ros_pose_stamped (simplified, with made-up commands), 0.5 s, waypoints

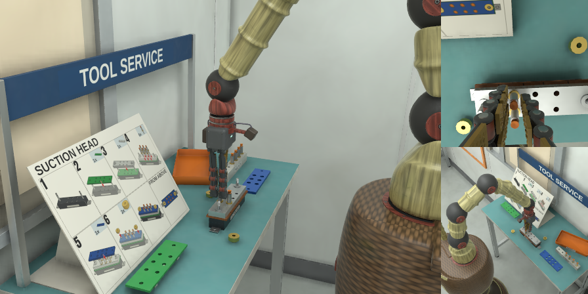R 532 -26 86, -1 0 -100, 11 -99 0, 16. Base. Camera 45 985 605, 41 -85 -34, -90 -44 3
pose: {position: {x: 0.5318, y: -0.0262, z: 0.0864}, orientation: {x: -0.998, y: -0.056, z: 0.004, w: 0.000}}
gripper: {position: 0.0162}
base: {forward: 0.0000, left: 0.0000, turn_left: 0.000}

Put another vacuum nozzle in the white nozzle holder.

pose: {position: {x: 0.5321, y: -0.0263, z: 0.0858}, orientation: {x: -0.998, y: -0.056, z: 0.003, w: 0.000}}
gripper: {position: 0.0000}
base: {forward: 0.0000, left: -0.0001, turn_left: 0.000}
